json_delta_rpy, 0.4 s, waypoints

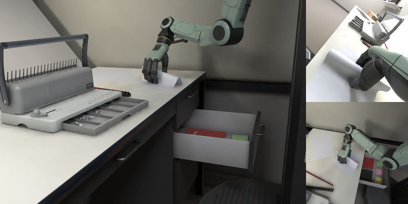R 493 -110 333, 0 0 -100, 26 96 0, 42, tips 19 22 149, 27 82 150, 5 84 150, -16 81 145. Camera -13 1172 619, 37 -89 -27, -92 -38 -3

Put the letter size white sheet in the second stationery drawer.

{"arm": {"position": {"x": -0.1, "y": 1.4, "z": 11.1}, "rotation": {"roll": 0.7, "pitch": -0.1, "yaw": 0.0}, "grip": 0.25, "thumb": {"thumb_x": 0.5, "thumb_y": 10.1, "thumb_z": -1.0}, "index": {"index_x": 0.0, "index_y": -5.7, "index_z": -0.5}, "middle": {"middle_x": 0.0, "middle_y": -5.1, "middle_z": -0.4}, "ring": {"ring_x": 0.0, "ring_y": -4.4, "ring_z": 0.0}}}
